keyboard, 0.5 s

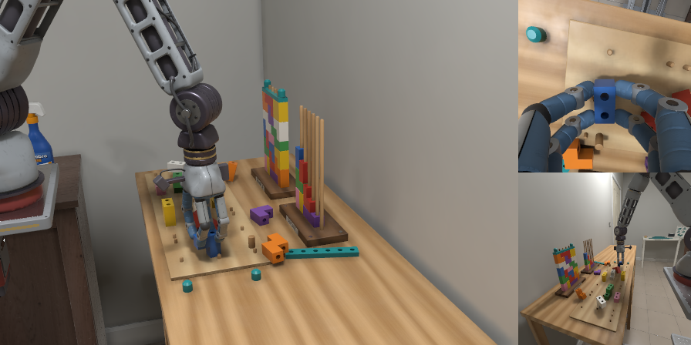R -120 489 984, 0 100 0, -47 0 88, 18, tips 18 -16 146, 18 18 146, -18 17 147, -18 -17 146. Camera 1386, -1 35 94, 100 4 0

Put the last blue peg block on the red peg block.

> d23 r74 w15 e7 x15
